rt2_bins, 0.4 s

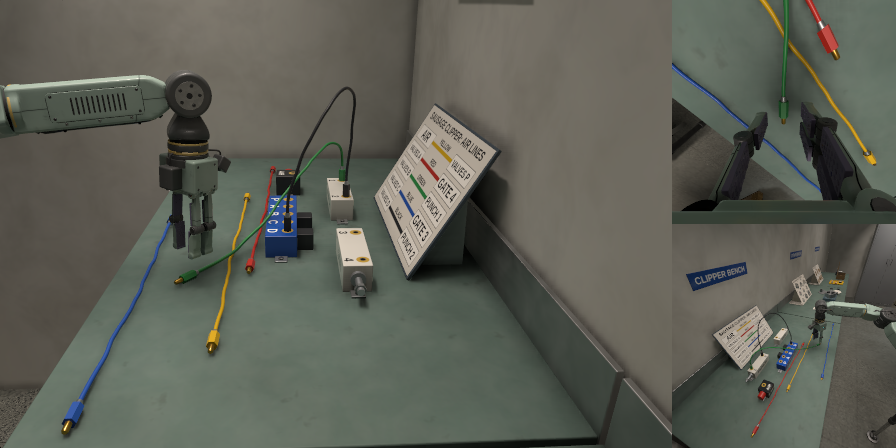R 761 -217 70, -6 -6 -100, 77 -63 0, 40. Base. Camera 934 -1074 452, 8 92 -38, 100 -8 2

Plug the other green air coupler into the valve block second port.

0 128 128 120 127 128 128 191 128 128 128
